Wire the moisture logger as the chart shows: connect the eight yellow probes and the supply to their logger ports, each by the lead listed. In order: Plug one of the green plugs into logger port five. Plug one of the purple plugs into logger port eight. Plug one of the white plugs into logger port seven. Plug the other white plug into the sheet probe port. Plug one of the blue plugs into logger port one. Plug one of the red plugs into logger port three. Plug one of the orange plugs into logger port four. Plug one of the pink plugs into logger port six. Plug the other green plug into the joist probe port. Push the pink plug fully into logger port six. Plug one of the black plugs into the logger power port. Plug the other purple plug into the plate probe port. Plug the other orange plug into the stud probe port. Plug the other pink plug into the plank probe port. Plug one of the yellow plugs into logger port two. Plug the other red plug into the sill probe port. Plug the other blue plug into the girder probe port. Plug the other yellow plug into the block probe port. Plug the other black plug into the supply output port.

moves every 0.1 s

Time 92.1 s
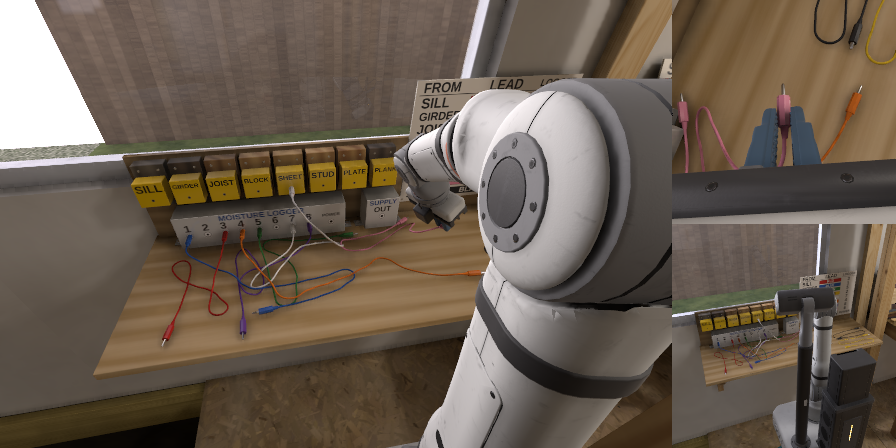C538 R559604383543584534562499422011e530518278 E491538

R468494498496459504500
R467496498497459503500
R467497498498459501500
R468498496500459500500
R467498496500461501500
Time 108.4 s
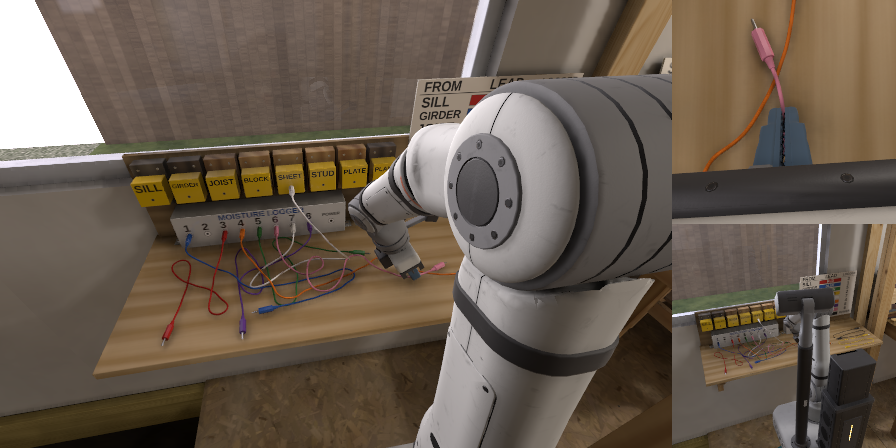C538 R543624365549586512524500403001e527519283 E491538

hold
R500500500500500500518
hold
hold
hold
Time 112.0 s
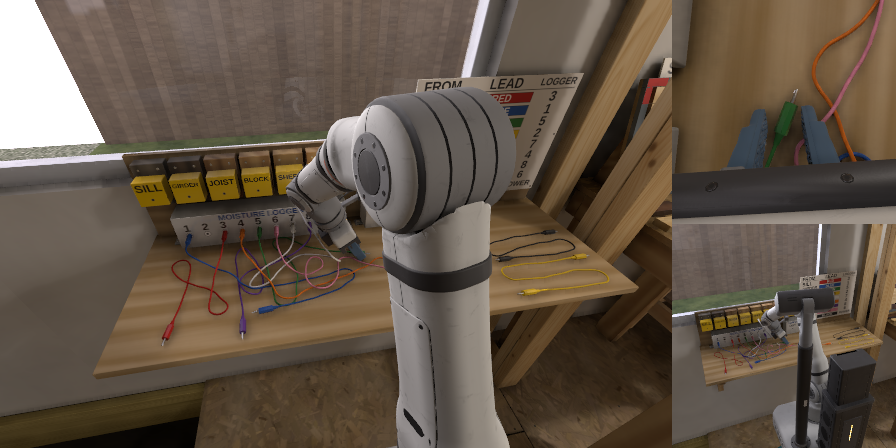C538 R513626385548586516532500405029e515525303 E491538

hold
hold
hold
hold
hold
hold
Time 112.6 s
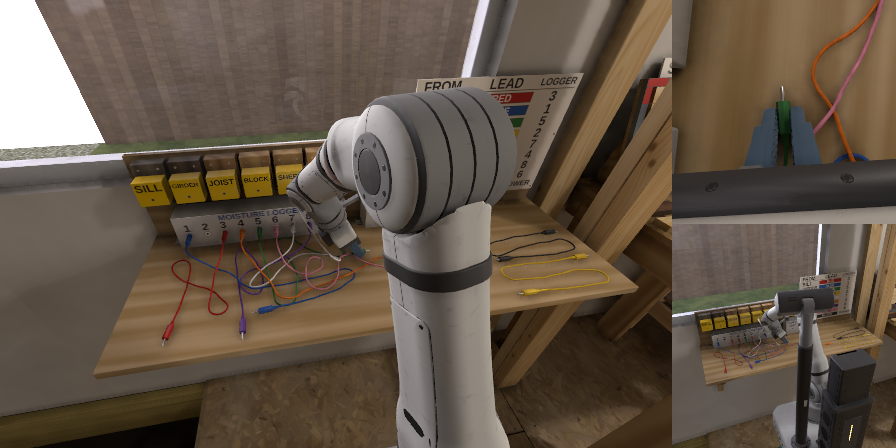C538 R513626385548586516532500405011e515525303 E491538

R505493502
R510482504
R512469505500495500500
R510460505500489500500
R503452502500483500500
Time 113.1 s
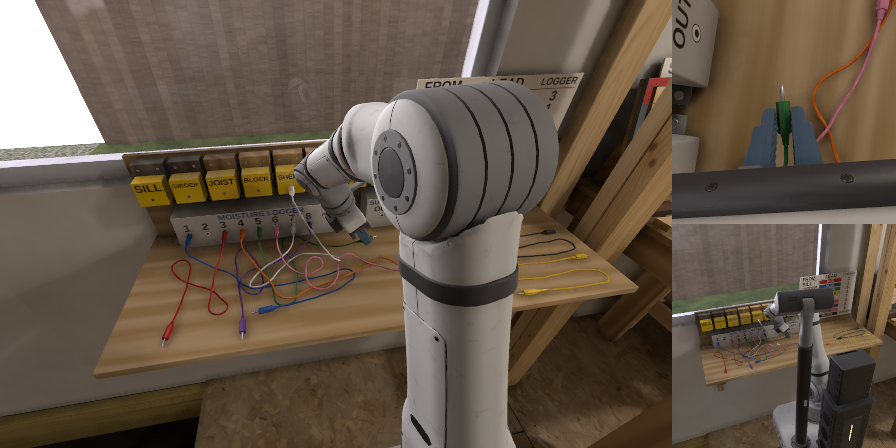C538 R518614387546586520539500408012e519522297 E491538

R494447499500480500500
R479448495500478500500
R466455491500478500500
R455466487500478500500
R448476484500478500500
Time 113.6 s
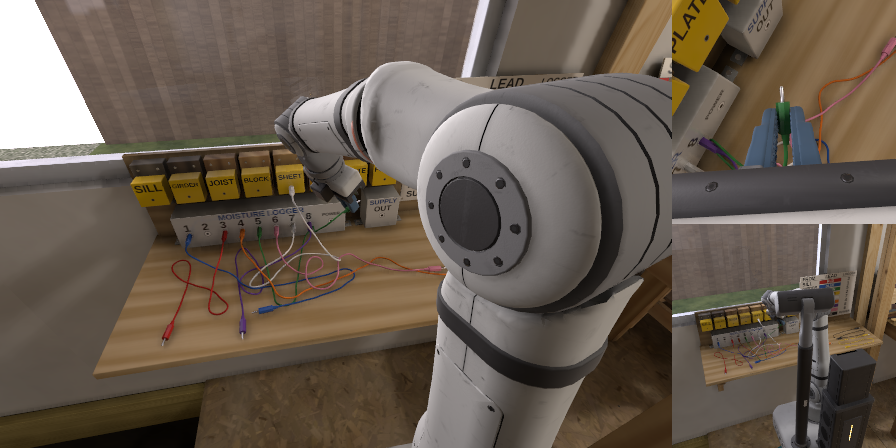C538 R505590383535586536571500430011e523519281 E491538

R444485484500477500500
R441492485500477500500
R440497487499478501500
R439501488499478501500
R439504490500478501500
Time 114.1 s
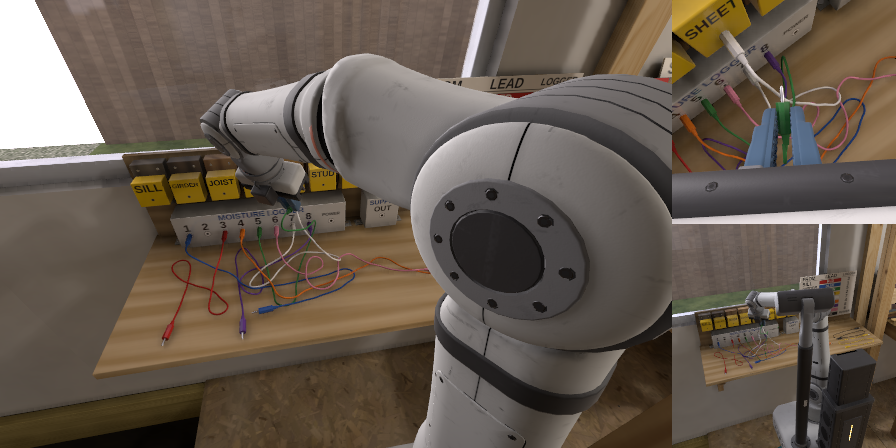C538 R474585376519586547594499465011e521518278 E491538

R438506493500478501500
R438509499500478501500
R441510505500478501500
R451509514500480501500
R463507522500483501500
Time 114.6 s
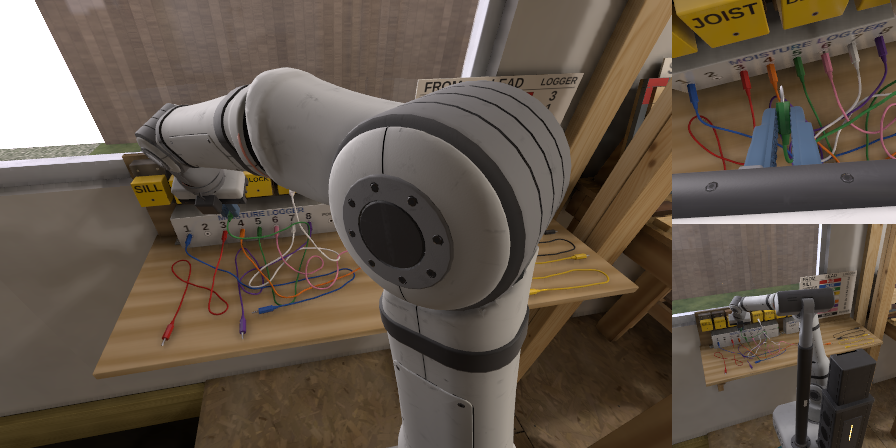C538 R443589377499587550600499504011e511521285 E491538

R478505526500488501500
R489502523500493501500
R496500514
R499500505
R501500501501500500500
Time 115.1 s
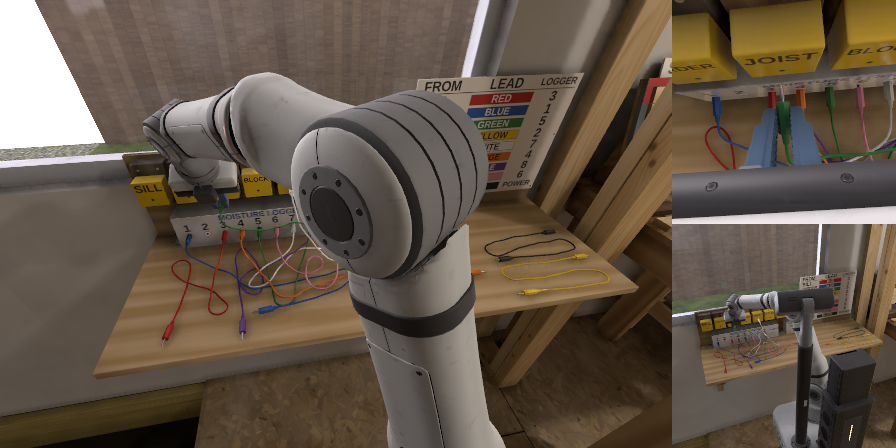C538 R437590386492587549599500516011e506523292 E491538

R501500500
hold
hold
R500500501491500498500
R500498503479500496500
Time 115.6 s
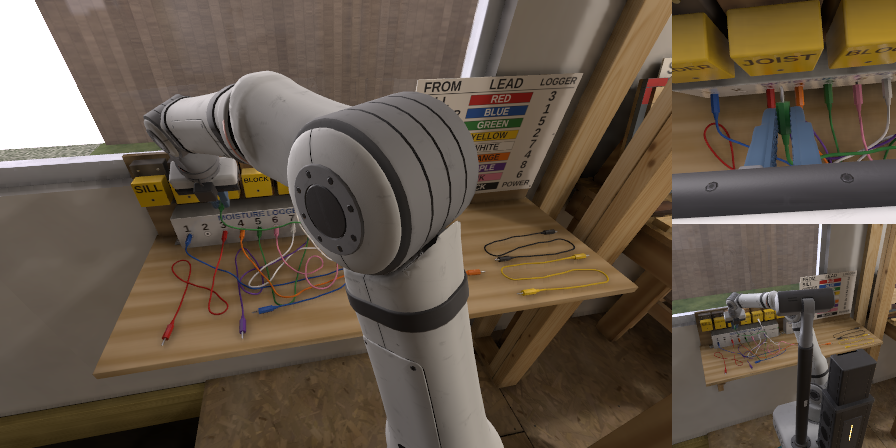C538 R437590386494591542599499516011e505524293 E491538

R499499506478500497500
R499499506488500498500
R499499504
R499500505500500500500
R499500506
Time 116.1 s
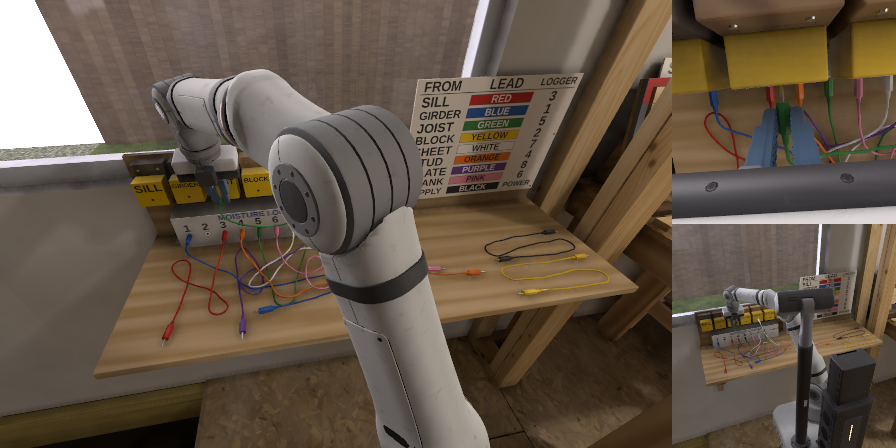C538 R436590389496596527599499516011e499529302 E491538

R499499506
R499500504
hold
hold
R499501506
R498501510
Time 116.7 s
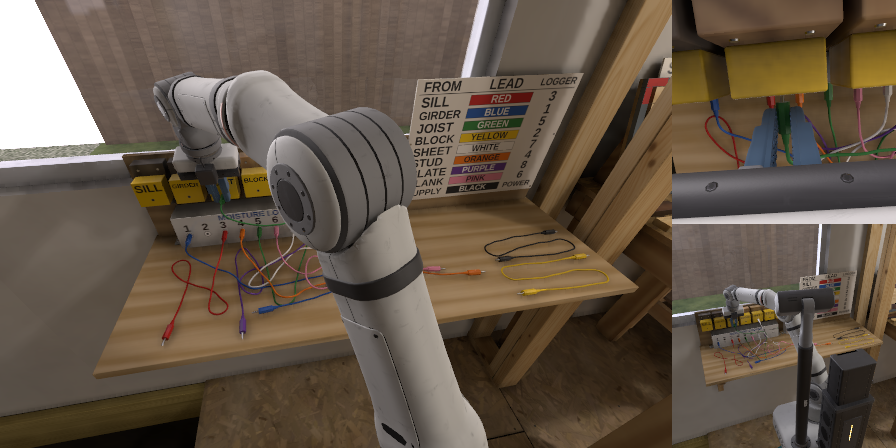C538 R436590391496596527599499516011e498530304 E491538

R498502512
R498502512
R498502512
hold
hold
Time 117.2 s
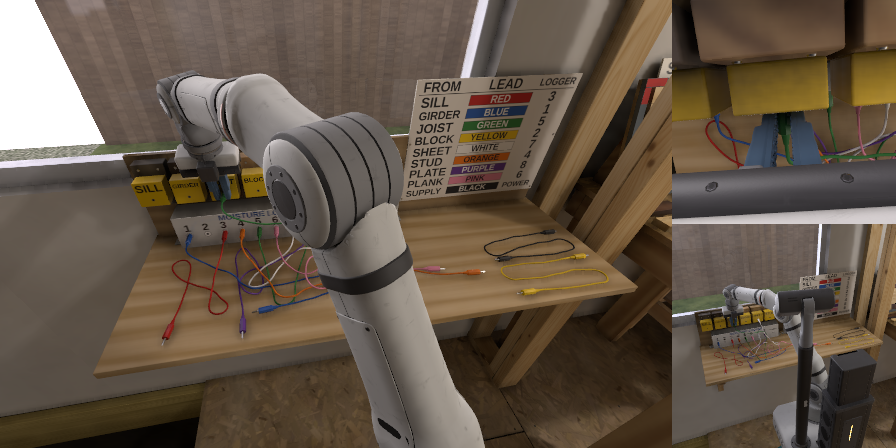C538 R436590393497597525599499516011e497531307 E491538

R499500503
R500500499
R500499498
hold
hold
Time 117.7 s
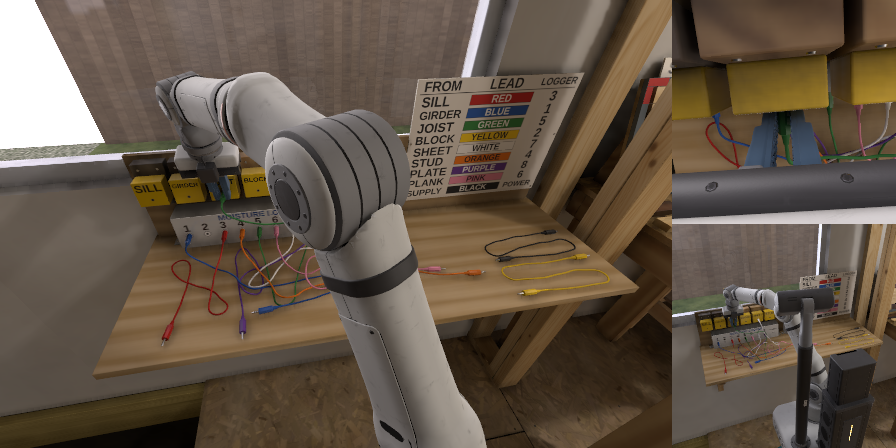C538 R436590392496596527599499516011e498530305 E491538

R500499498500500500510
R500499498500500500509
hold
R500500500
R501497496
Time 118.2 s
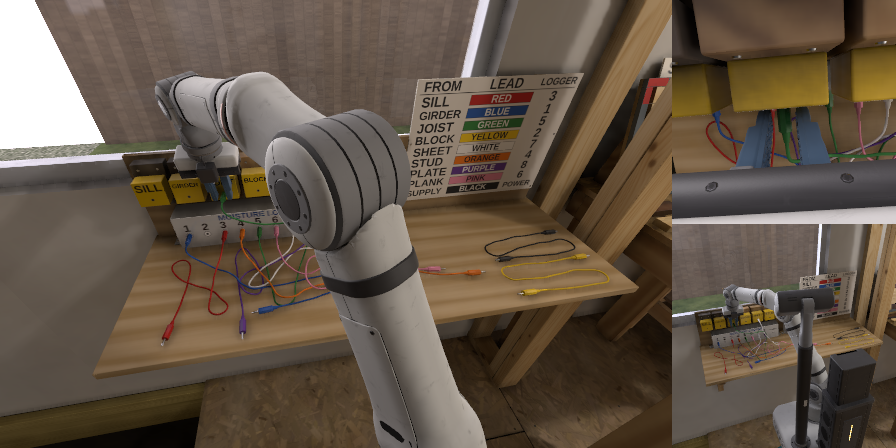C538 R436590392496596527599499516020e498530305 E491538

R503492488501500500500
R507489478504500501500
R511491470506500501500
R517498465509500502500
R521507465512500502500
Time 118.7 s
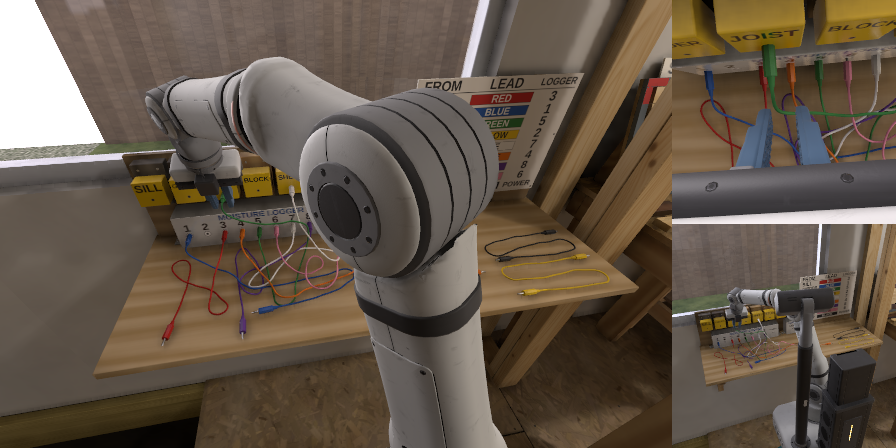C538 R442587378494592538599500516020e507523291 E491538

R527515471514500502500
R531523481515500502500
R534529491516500503500
R534532498516500503500
R529532507514501502500
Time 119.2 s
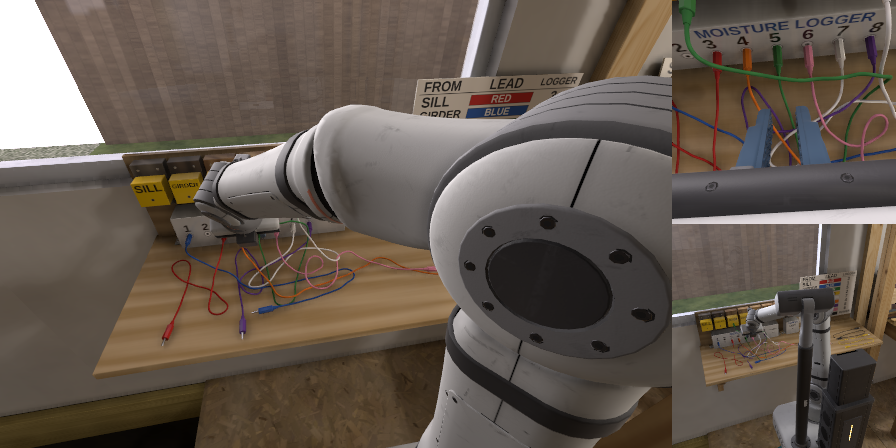C538 R458601372490577563599500516020e523518275 E491538

R522530518512501501500
R514526528508500501500
R507521533
R501515533
R498510528
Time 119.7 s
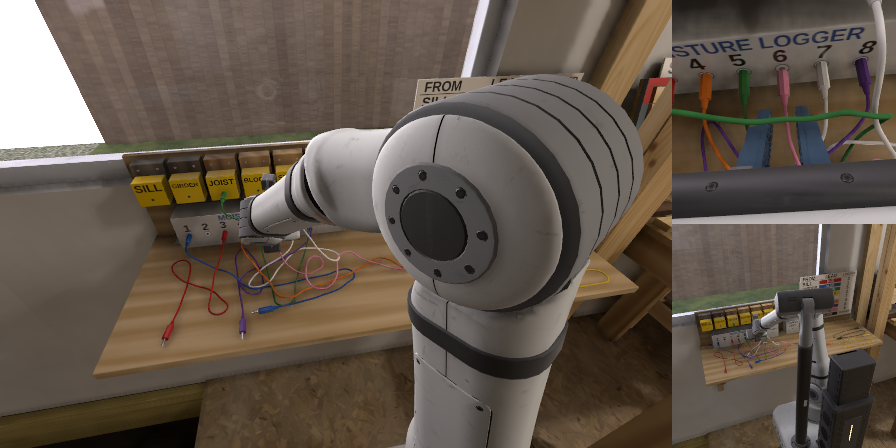C538 R463613386489571569599500516020e517519283 E491538

R498505518
hold
hold
hold
R500500500
R500502503
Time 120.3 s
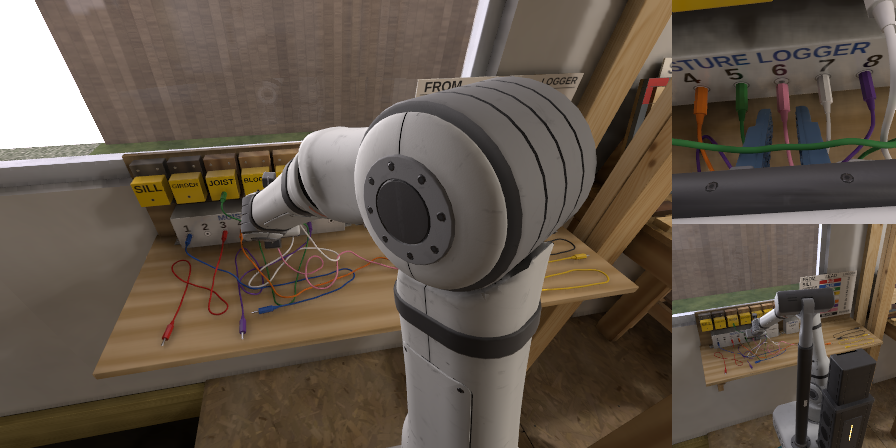C538 R462614390489571570599500516020e515520287 E491538

R499506509
R498509513
R498509512
R499506508
R500502504
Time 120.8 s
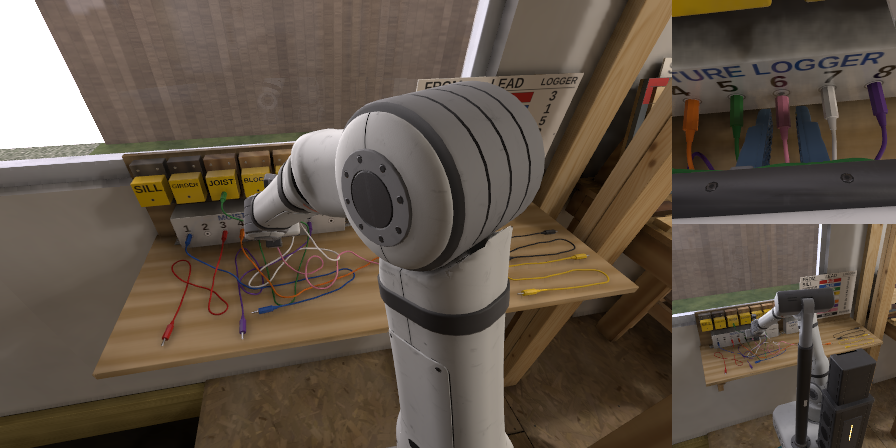C538 R462617395489571570599500516020e512522292 E491538

hold
hold
R500500500500500500490
R500500500500500500490
R500500500500500500490
R500500500500500500494
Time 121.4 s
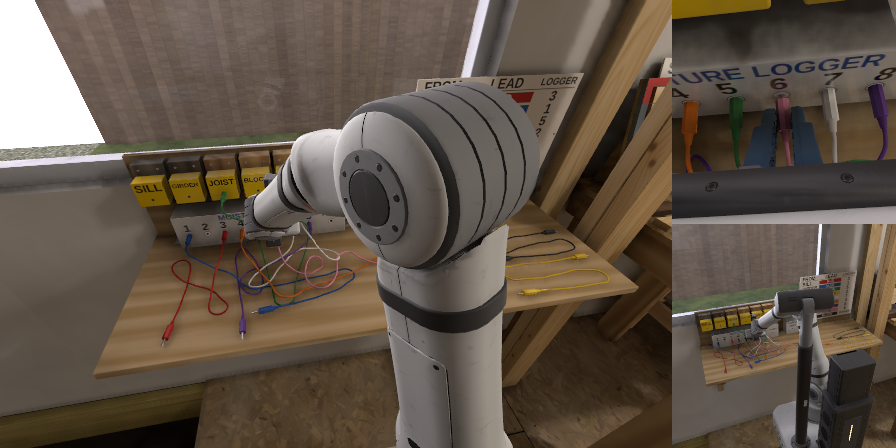C538 R462617395489571570599500516012e512522292 E491538

R500500500500500500494
R500500500500500500494
hold
hold
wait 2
R500500502
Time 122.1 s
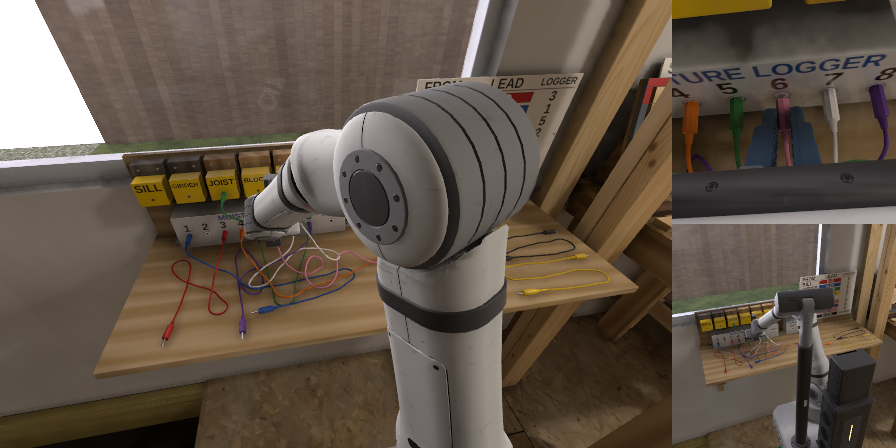C538 R462617395489571570599500516011e512522292 E491538

R500501505
R499501510
R498502513
R499502513
hold
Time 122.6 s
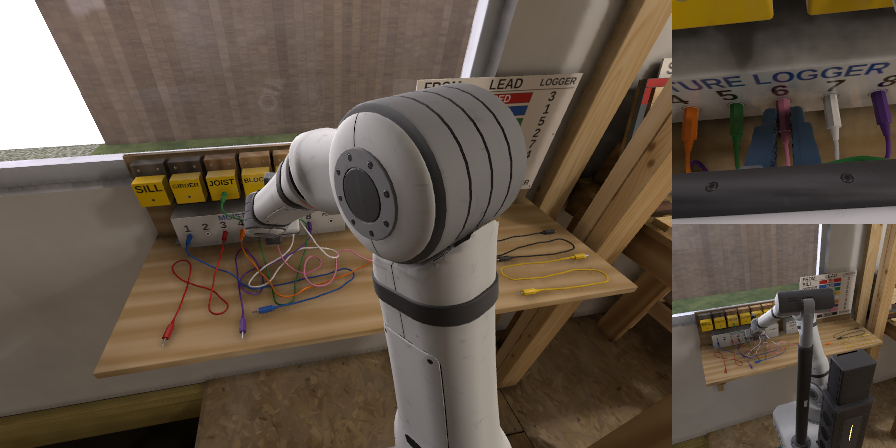C538 R461618397489571569599500516011e511523294 E491538

hold
R500500504
R501499500
R501499499
hold
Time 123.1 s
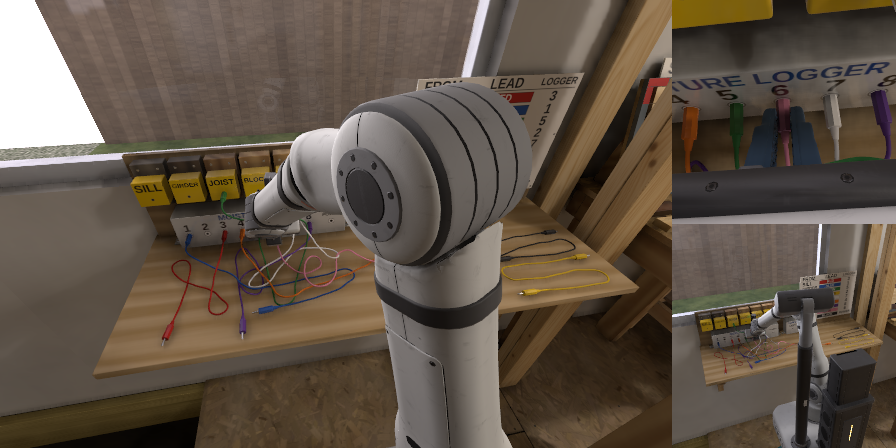C538 R461618396489571569599500516011e512522293 E491538

R501499499
hold
R501499499500500500510
R501499499500500500509
hold
hold
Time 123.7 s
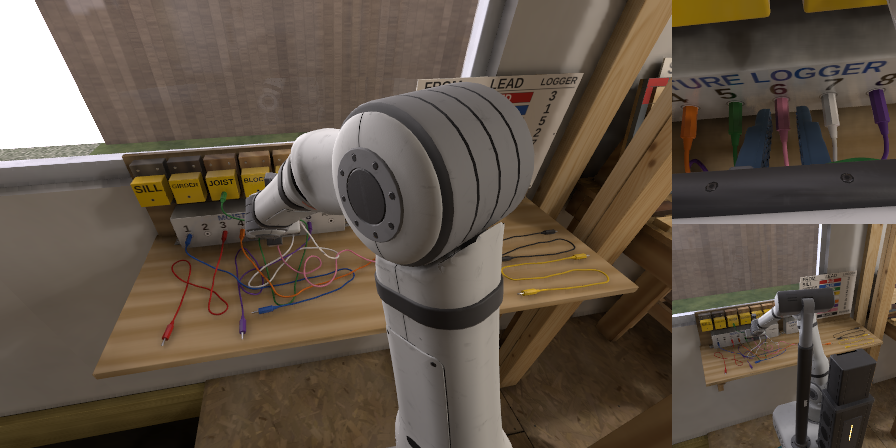C538 R462617396489571570599500516020e512522293 E491538

R500498498
R501493491
R504485484499500500500
R509475480497501499500
R515466479494500499500
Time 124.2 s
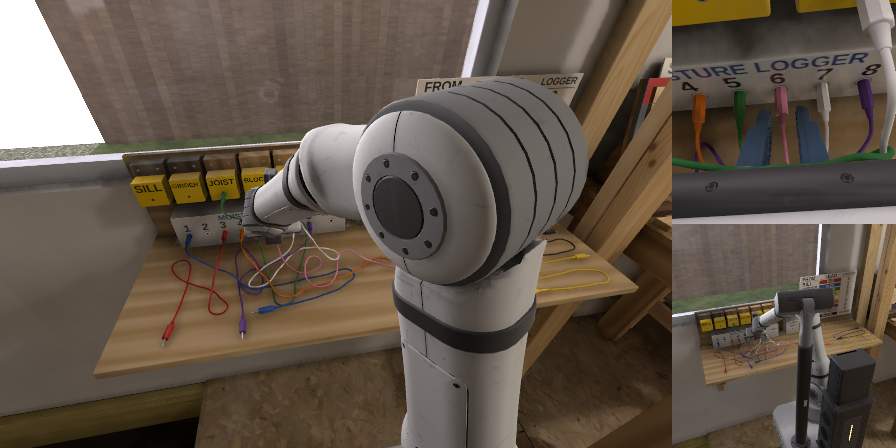C538 R463611390489572568599500516020e516520286 E491538

R527463479492500499500
R540464481491500499500
R550470485491500498500
R555476488491500498500
R559483491491500498500
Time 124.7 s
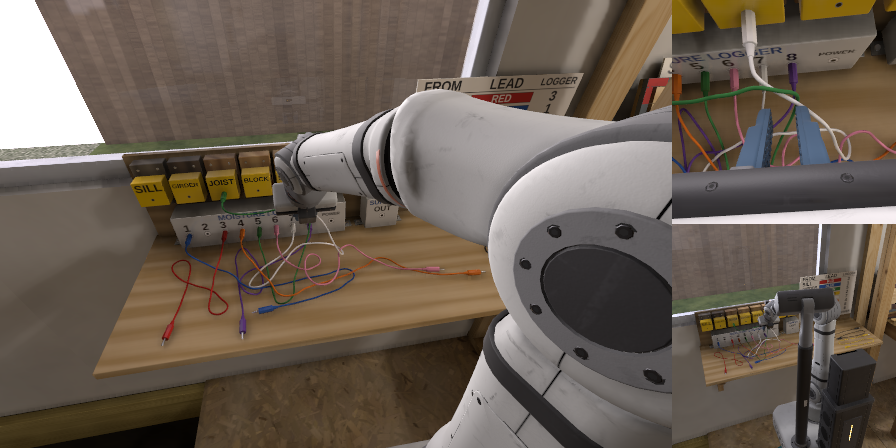C538 R485594381491582556599500516020e529518268 E491538

R561486494492500498500
R561490496494497498500
R561492498498492499500
R559494499500486499500
R557496500500480499500
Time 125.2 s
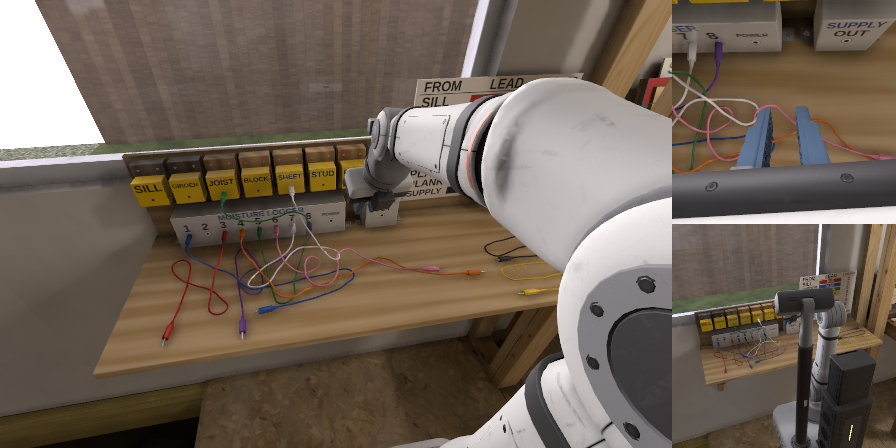C538 R516589378486587548596500528020e530518259 E491538

R556499501500477499500
R559501501500476499500
R560502501500475499500
R560504501500474499500
R560506502500474499500
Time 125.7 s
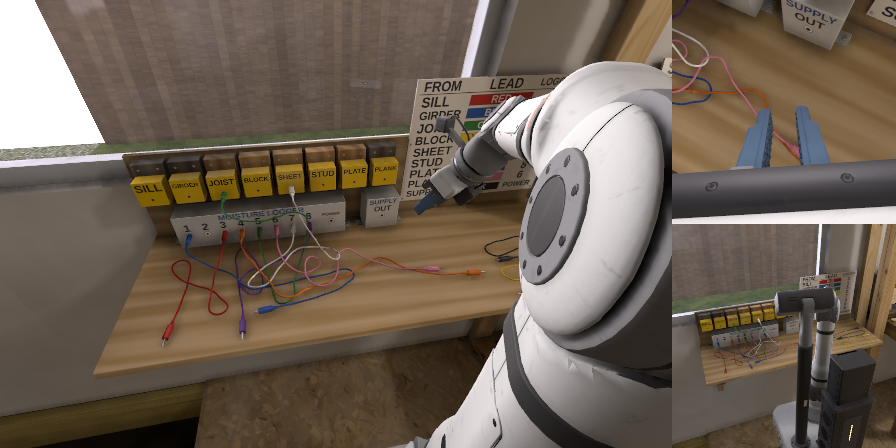C538 R547589378466587537574500567020e531518273 E491538

R561508501500475499500
R560510501500475499500
R560512501500474499500
R560514501500474499500
R560516501500475499500
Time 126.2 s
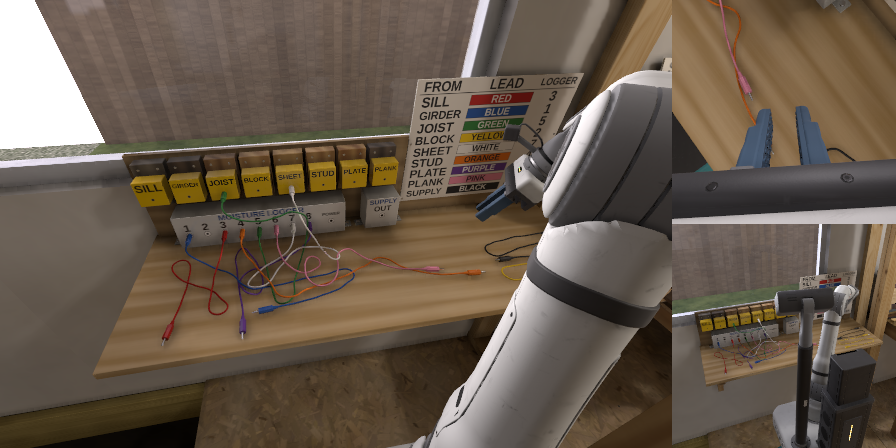C538 R578594378453586518535500594020e550524295 E491538

R558519501500475499500
R556523502499475499500
R548527501499477499500
R538530500500480499500
R523529499500484499500
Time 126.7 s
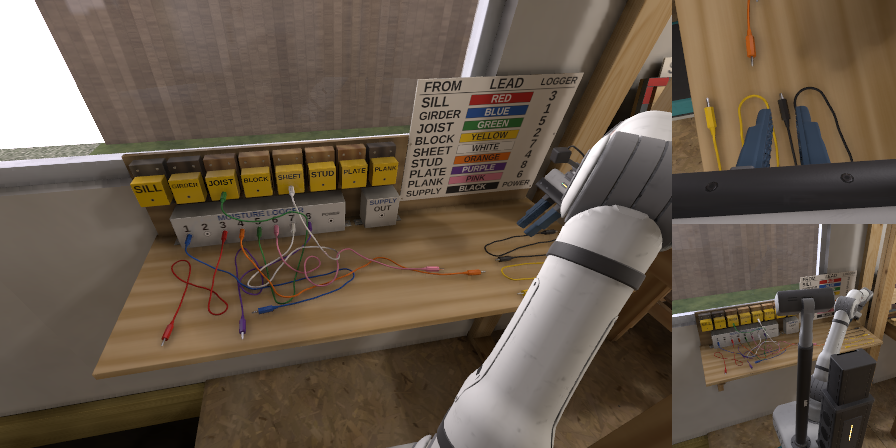C538 R605606378450587496493500600020e572539313 E491538

R510526499500488499500
R501516499500493499500
hold
hold
hold
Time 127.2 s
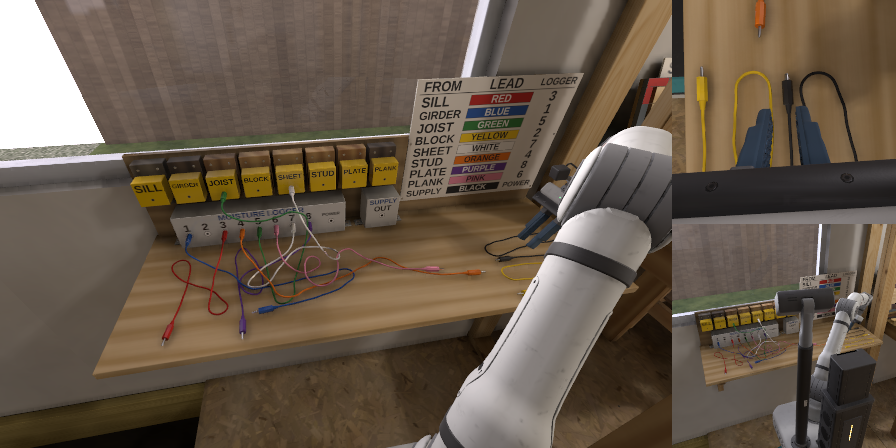C538 R607613378451587491481500598020e574543317 E491538

R494509500500501500500
R489519500500502500500
R487523500500502500500
R488521499
R490517498500501500500
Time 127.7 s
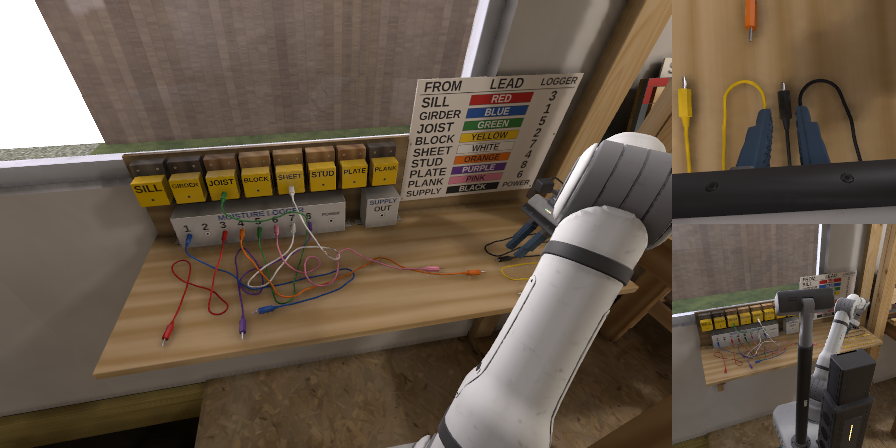C538 R602622378451587492483500599020e572542317 E491538

R493512499
R496507499
hold
hold
hold
R500499500500500500480
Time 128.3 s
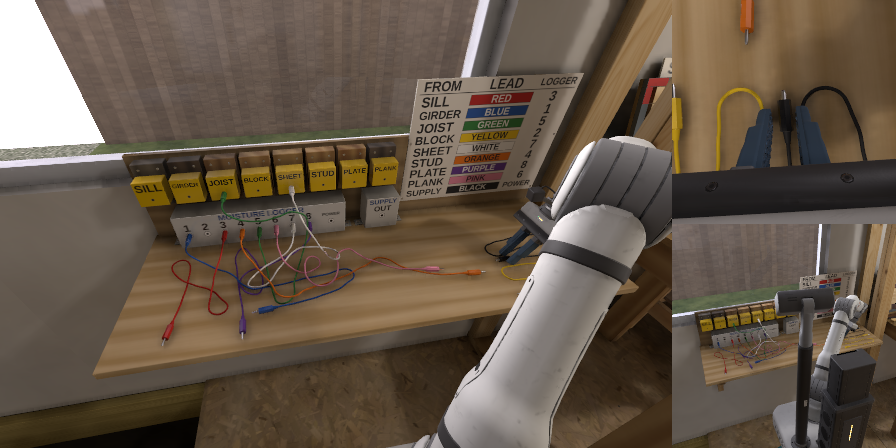C538 R600625377451587492484500599020e572541317 E491538

hold
R500500500
hold
R501498500
R502489501500501500500
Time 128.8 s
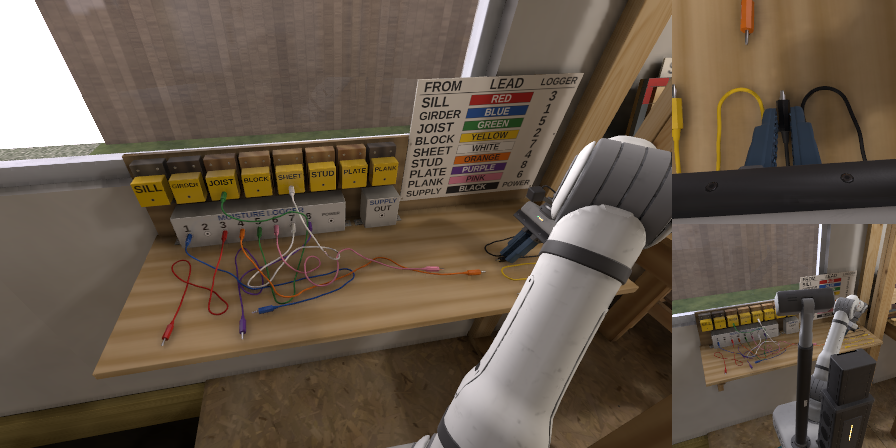C538 R600625377451587492484500599011e572541317 E491538

R501478501500504500500
R491468500500510500500
R478464500500515500500
R461468500500520500500
R447476500500523501500
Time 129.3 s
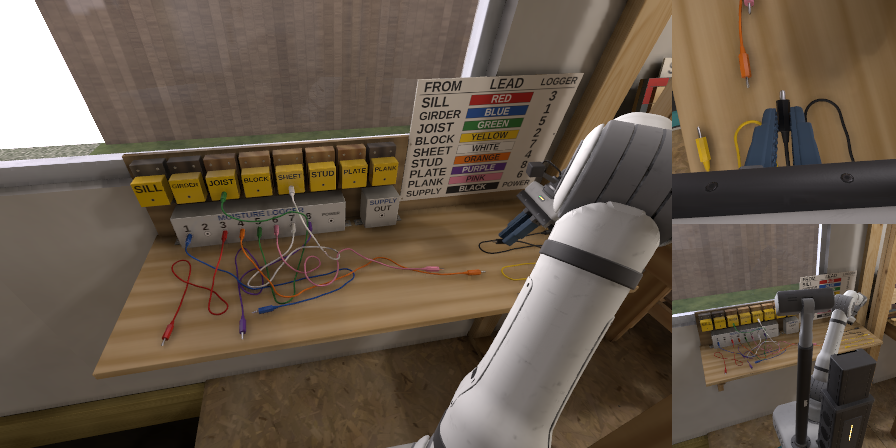C538 R592610378451587502505500600011e563533308 E491538

R439483499500523501500
R438489499500523501500
R438494500500524500500
R438497500500524500500
R438499501500524501500
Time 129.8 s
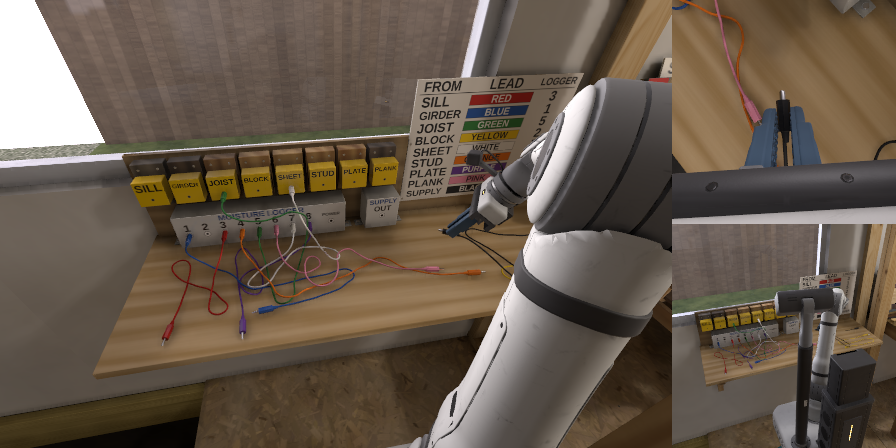C538 R559605378457587523547500588011e541521289 E491538

R438501502500524501500
R438503503500524500500
R438505504500523500500
R439507506500523501500
R441509508500523501500
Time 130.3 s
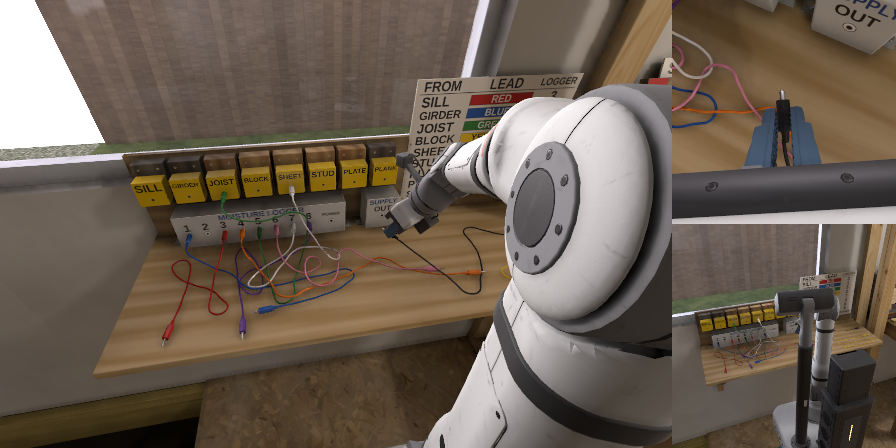C538 R526607380471587540580500559011e530518273 E491538

R445511510500522500500
R449513513500520500500
R455515518500519501500
R463517523500518501500
R474516525500514500500
